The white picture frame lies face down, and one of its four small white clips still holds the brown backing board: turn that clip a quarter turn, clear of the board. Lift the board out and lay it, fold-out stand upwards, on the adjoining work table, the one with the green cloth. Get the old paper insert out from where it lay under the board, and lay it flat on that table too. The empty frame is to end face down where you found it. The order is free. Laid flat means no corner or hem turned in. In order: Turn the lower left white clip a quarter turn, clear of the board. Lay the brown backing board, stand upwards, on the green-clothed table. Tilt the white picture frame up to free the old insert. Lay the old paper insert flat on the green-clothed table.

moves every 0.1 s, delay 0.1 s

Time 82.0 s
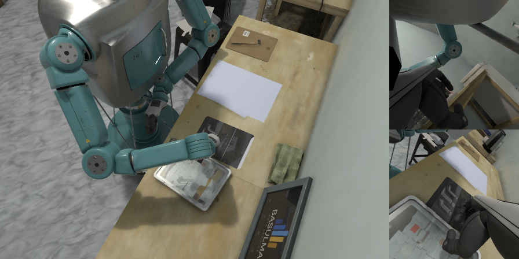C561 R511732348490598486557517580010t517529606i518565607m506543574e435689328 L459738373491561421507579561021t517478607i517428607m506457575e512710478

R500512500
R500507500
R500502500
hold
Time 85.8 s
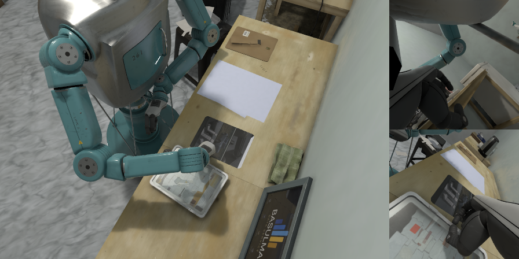C561 R506732340494600492558510581000t518540606i519558608m506544566e427688324 L459738373491561421507579561021t517478607i517428607m506457575e512710478

R479500463t501507496i501493496m500500498
R478500463
R478500463m500501498
R479500463
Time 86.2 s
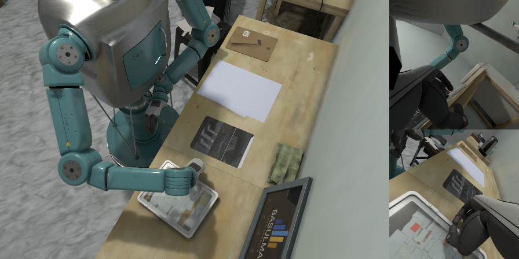C561 R497732324494600492558510581000t518540606i518558608m506545564e420685320 L459738373491561421507579561021t517478607i517428607m506457575e512710478

R479500462
R479500463
R481500467
R485500473
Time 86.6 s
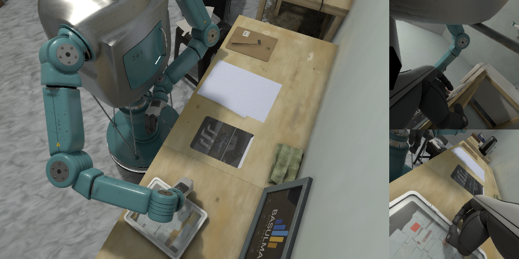C561 R488732308494600492558510581000t518540606i518558608m506545563e415681318 L459738373491561421507579561021t517478607i517428607m506457575e512710478

R491503483498500502500
R497505494496500503500
R500506500495500503500
R501505501496500502500
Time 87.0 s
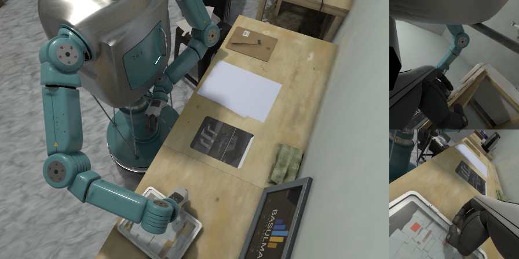C561 R486734304491599488557515581000t518540606i518558608m506545563e415681317 L459738373491561421507579561021t517478607i517428607m506457575e512710478

R500504500498500502500
R500501500499500501500
hold
hold
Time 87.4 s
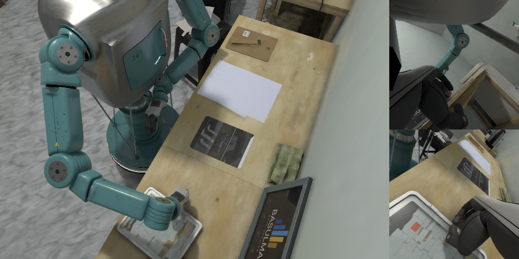C561 R486735304490598486557518580000t518540606i518558608m506545563e416681317 L459738373491561421507579561021t517478607i517428607m506457575e512710478

R500497500502500498500
R499494499504500497500
R499492499505500496500
R499491498506500496500
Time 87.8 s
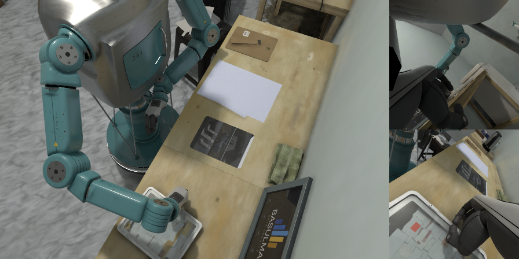C561 R486733304493599490558512581000t518540606i518558608m506545563e415680317 L459738373491561421507579561021t517478607i517428607m506457575e512710478

R499490498506500496500
R499490498506500496500
R498490498506500496500
R498490498506500496500
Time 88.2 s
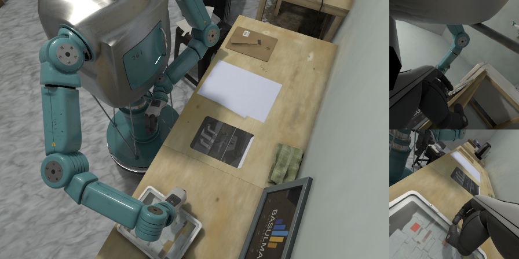C561 R485729303499600499558501582000t518540606i518558608m506545563e414680317 L459738373491561421507579561021t517478607i517428607m506457575e512710478

R498489497507500496500
R497489496507500496500
R495491492506500496500
R492493487504500497500
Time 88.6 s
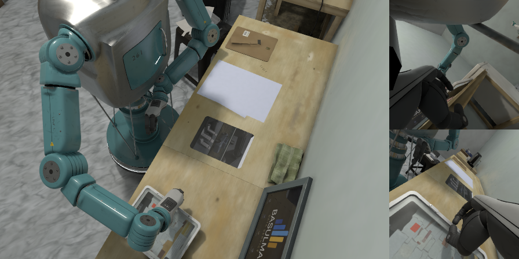C561 R484724302505599509558490581000t518540606i518558608m506545563e414679316 L459738373491561421507579561021t517478607i517428607m506457575e512710478

R490496482
R489498479501500500500
R490499480
R492500484
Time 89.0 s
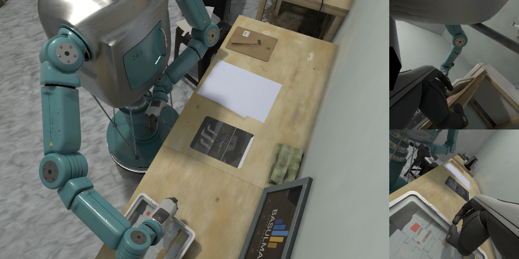C561 R480723294507599511558487581000t518540606i518558608m506545563e416676315 L459738373491561421507579561021t517478607i517428607m506457575e512710478

R495500491
R498500497
hold
hold
R500497500502500498500
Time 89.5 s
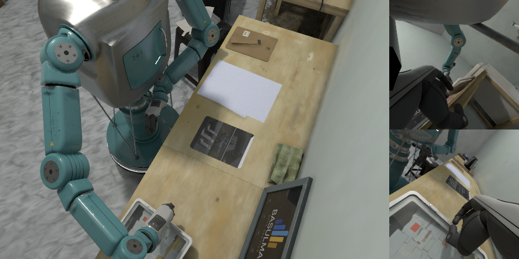C561 R479723291507599511557487581000t518540606i518558608m506545563e416675314 L459738373491561421507579561021t517478607i517428607m506457575e512710478

R499494499504500497500
R499491499505500496500
R499490499506499496500
R499489499507499495500
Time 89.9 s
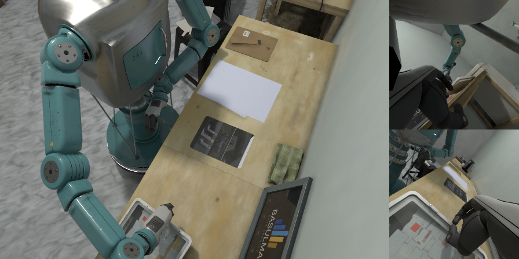C561 R478721291511598517557480580000t518540606i518558608m506545563e417675314 L459738373491561421507579561021t517478607i517428607m506457575e512710478

R499489500507500495500
R499490501507500496500
R500489503508499495500
R502489505508499495500
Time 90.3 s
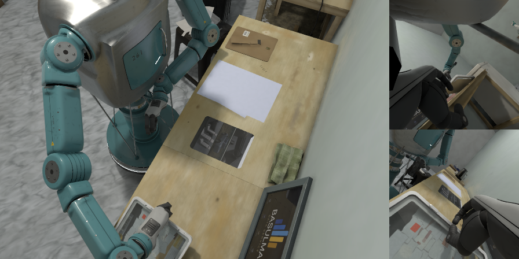C561 R478716292518595527554468578000t518540606i518558608m506545563e419674314 L459738373491561421507579561021t517478607i517428607m506457575e512710478

R503490508508499495500
R507492516506498496500
R512495524504497497500e492509504
R515497530502497499500
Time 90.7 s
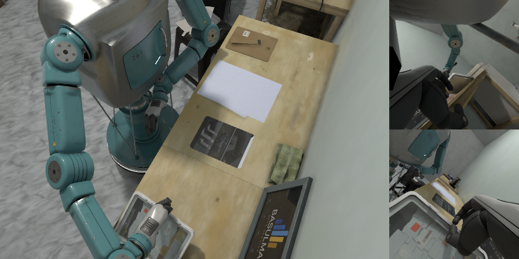C561 R481712297523590537550457575000t518540606i518558608m506545563e418676315 L459738373491561421507579561021t517478607i517428607m506457575e512710478

R515499531501497500500
R516500531
R516500531500498500500
R516499532500497500500t500507496
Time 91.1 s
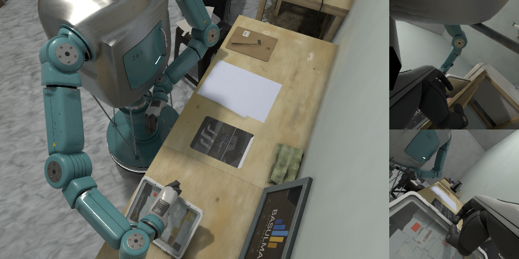C561 R487712311522590538547456576000t518540606i518558608m506545563e416681317 L459738373491561421507579561021t517478607i517428607m506457575e512710478

R516500532501497499500
R516500531501497499500
R516500531500497500500
R516499531500497500500
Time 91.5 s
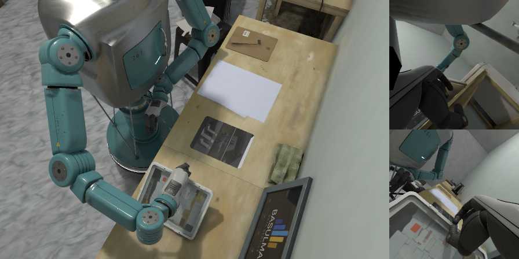C561 R494712324520590540543455578000t518540606i518558608m506545563e418685320 L459738373491561421507579561021t517478607i517428607m506457575e512710478

R515500530e506505505
R512500524500498500500e505504503
R509500517e505503503 L500500500
R505500509
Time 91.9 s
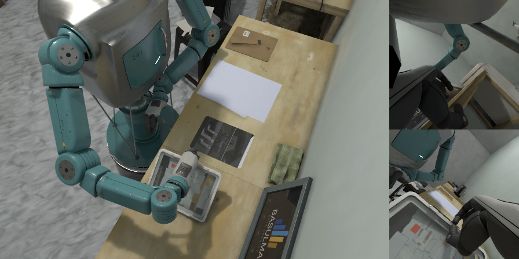C561 R500712336519590540541456580000t518540606i518558608m506545563e420687322 L459738373491561421507579561021t517478607i517428607m506457575e512710478

hold
hold
hold
hold
R501502502498500501500
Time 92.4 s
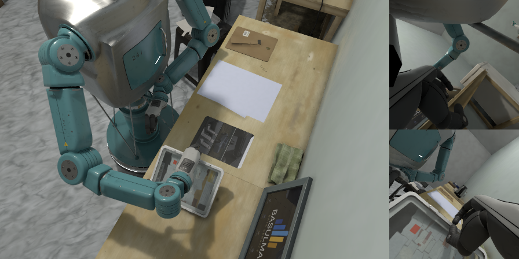C561 R501712337519590540540456580000t518540606i518558608m506545563e420687322 L459738373491561421507579561021t517478607i517428607m506457575e512710478

R502506504495500502500
R503509506493500503500
R503511507492500504500
R504511507491500504500
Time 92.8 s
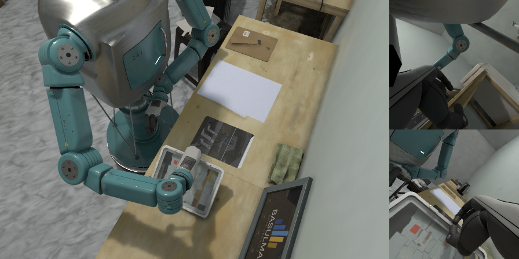C561 R501715339516593533542463583000t518540606i518558608m506545563e421687322 L459738373491561421507579561021t517478607i517428607m506457575e512710478

R504511507491499504500
R503512507491500504500
R503512507491500504500
R503512507491500504500
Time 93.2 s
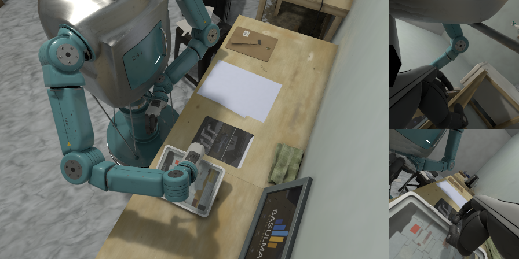C561 R503721342509598519544479588000t518540606i518558608m506545563e423687323 L459738373491561421507579561021t517478607i517428607m506457575e512710478

R503511506491500504500
R502511505492500504500
R502510504493500503500
R502510503493500503500
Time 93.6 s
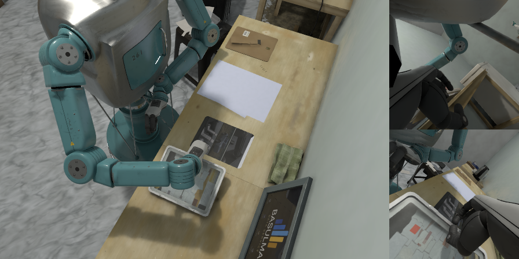C561 R504725343503600508544491589000t518540606i518558608m506545563e425688323 L459738373491561421507579561021t517478607i517428607m506457575e512710478

R501510502493500503500
R501510503493500503500
R501510503493500503500
R501510503493500503500
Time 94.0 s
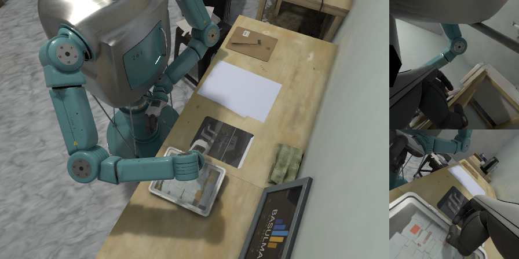C561 R504730344499600498544503590000t518540606i518558608m506545563e427688324 L459738373491561421507579561021t517478607i517428607m506457575e512710478

R501510503493500503500
R498510504494499503500
R493509506495498503500
R486505509497497502500
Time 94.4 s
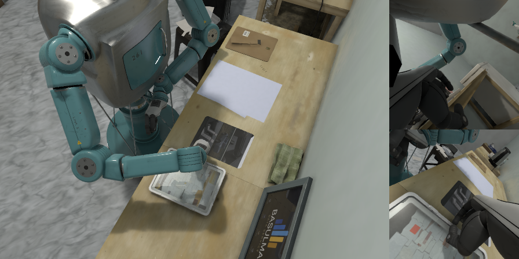C561 R503734345494599488543513589000t517540606i518558608m506545563e428689325 L459738373491561421507579561021t517478607i517428607m506457575e512710478

R480502510498496501500
R477500510499496500500
R477500511500496500500
R477500511501495500500
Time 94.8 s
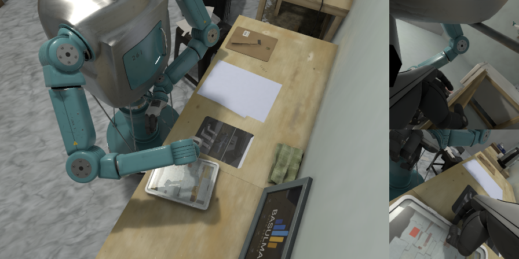C561 R495735349494599485538516591000t517540606i518558608m506545563e421689324 L459738373491561421507579561021t517478607i517428607m506457575e512710478

R477500511501495500500
R477500511500496500500
R478500510500496501500
R480500509500496501500
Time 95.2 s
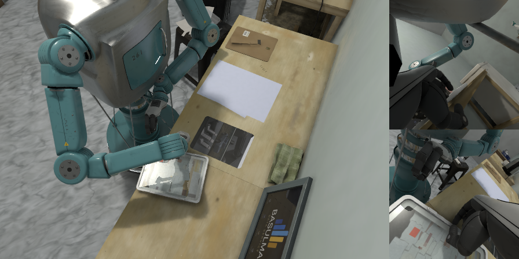C561 R485735354495599485532516593000t517540606i518558608m506545563e413689323 L459738373491561421507579561021t517478607i517428607m506457575e512710478

R483500508500496500500
R490499505
hold
R500500499501500501500
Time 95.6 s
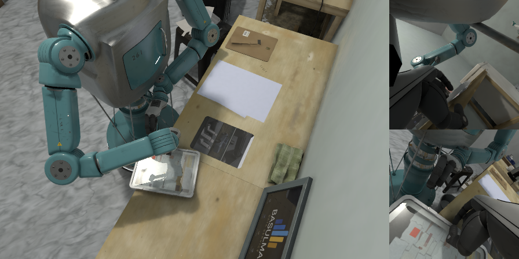C561 R479735357496599485528516595000t517540606i518558608m506545563e410688322 L459738373491561421507579561021t517478607i517428607m506457575e512710478

hold
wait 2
R500501501t500506497i501494497
Rt500502499i500498499
R500501500t500499500i500501500
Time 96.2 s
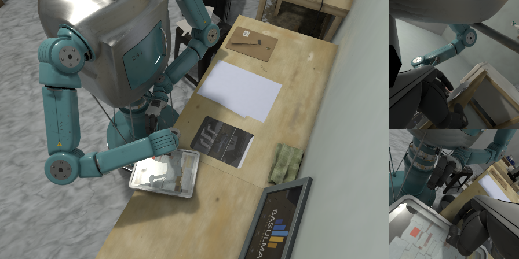C561 R480735356495599485528515595000t517540606i518558608m506545563e410688323 L459738373491561421507579561021t517478607i517428607m506457575e512710478

Rt500498500i500502500
Rt500497500i500503500
Rt500497500i500503500
Rt500492501i499506500m500499504
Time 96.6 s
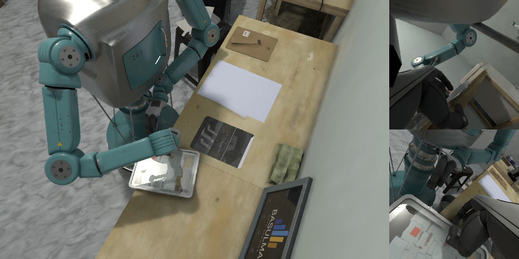C561 R480735356495599485528515595001t517537606i518560608m506545563e410688323 L459738373491561421507579561021t517478607i517428607m506457575e512710478

Ri499503500m500499506
hold
Rt501497500m500500506
Rm500500505
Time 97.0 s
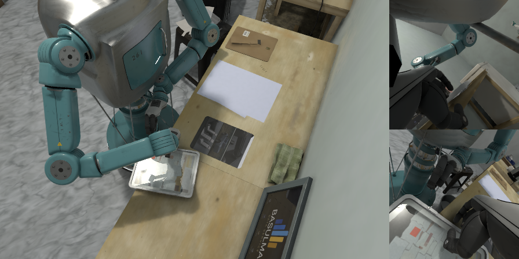C561 R480735356495599485528515595008t517531607i518564608m506544569e410688323 L459738373491561421507579561021t517478607i517428607m506457575e512710478

R501497500499499500500m500499505
R503495499499498500500
R504497499500497500500
R505500499500497500500
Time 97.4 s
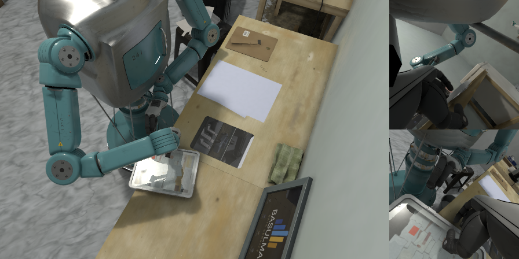C561 R480734356496599485525516595009t518530607i518564608m506543574e412688322 L459738373491561421507579561021t517478607i517428607m506457575e512710478

R506501499499496500500
R506501499499496500500
R504503499499496500500
R503505499
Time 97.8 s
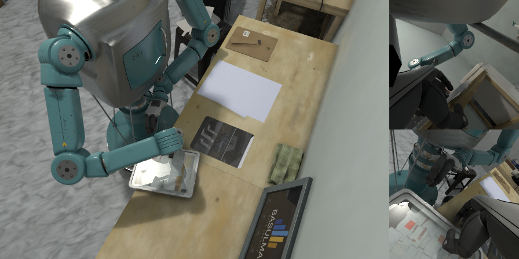C561 R483735356496599483520517597009t518530607i518564608m506543574e415689323 L459738373491561421507579561021t517478607i517428607m506457575e512710478

R502504499
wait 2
Rt500503500i501497500
Rt500505500i501495500
hold
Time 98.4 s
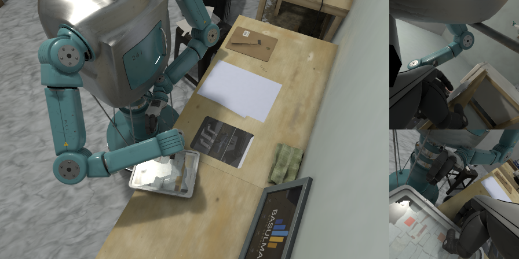C561 R483736355497598483519517597007t518531607i518563608m506543574e415689323 L459738373491561421507579561021t517478607i517428607m506457575e512710478

Ri500495500
Rt500502500i500495500
Ri499500500
Rt500502500i500501500
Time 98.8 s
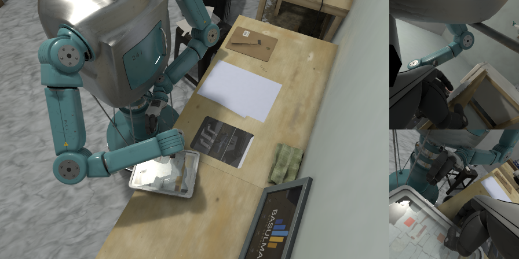C561 R483736355497598483519517597000t518535606i518557608m506543574e415689323 L459738373491561421507579561021t517478607i517428607m506457575e512710478

Rt500503500
Rt500503500
Rt500503500
hold
Rt500502500
Rt500503500
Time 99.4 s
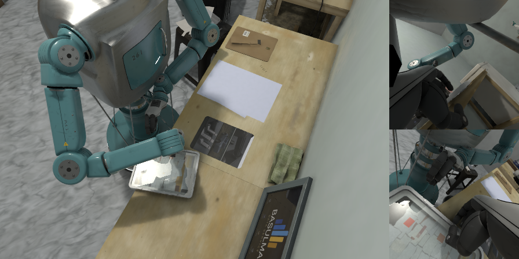C561 R483735355497598483519517597000t518539606i518559608m506543574e415689323 L459738373491561421507579561021t517478607i517428607m506457575e512710478

hold
Rt500499500i500498499
Rt501501499i501495498m500500498
Rm500500497
Rm500500497
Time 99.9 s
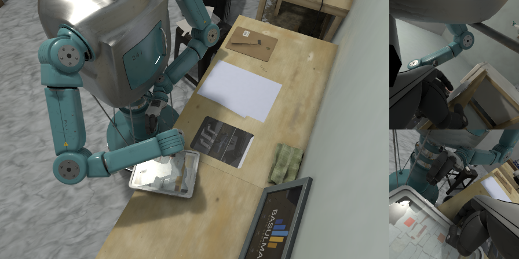C561 R483736355497598483519517597000t518539606i519558608m506543572e415689323 L459738373491561421507579561021t517478607i517428607m506457575e512710478

Rt500503499m500500497
Rm500500497
hold
R500498499502499500500
R500495499504499499500
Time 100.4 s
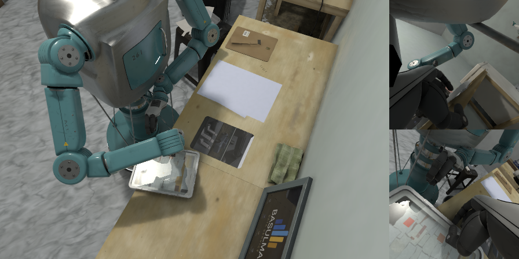C561 R483735355497599483519517597000t518539606i519558608m506543569e415689323 L459738373491561421507579561021t517478607i517428607m506457575e512710478

R500493498504500499500
R500492499505500499500t500504498i500495498m500501498
R500492498505500499500i501494497
R500493498505501499500t501505497m500501498
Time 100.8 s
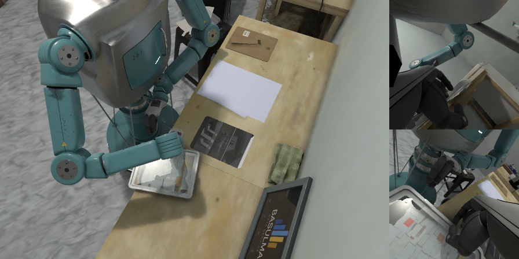C561 R483733355498599490518510598000t518539606i518557608m506544568e414688322 L459738373491561421507579561021t517478607i517428607m506457575e512710478

R500492498505501499500t501506497i501493497m500500498
R499492499505500499500t501507496i501493496
R499493499505500499500m500500498
R500494499504500499500t501508495i502492495m500501498
